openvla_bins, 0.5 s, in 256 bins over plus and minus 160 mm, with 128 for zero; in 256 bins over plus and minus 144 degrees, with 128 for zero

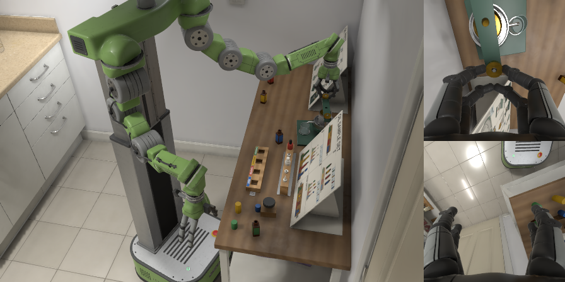R -44 288 1468, 6 75 66, 55 -57 61, 126, tips 18 -74 147, 18 74 147, -18 74 147, -18 -74 147. L 524 -219 1996, 5 75 66, -95 -17 28, 23, tips 19 19 146, 18 -20 146, -18 -7 142, -18 6 142. Base. Camera 1350, -6 -75 -66

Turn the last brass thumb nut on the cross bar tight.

128 128 128 128 128 128 255 128 128 128 128 128 128 128 128 128 128 128 128 136 135 120 131 167 162 17 128 128 128 128 128 128 128 127 128 128 128 128 128 128 128
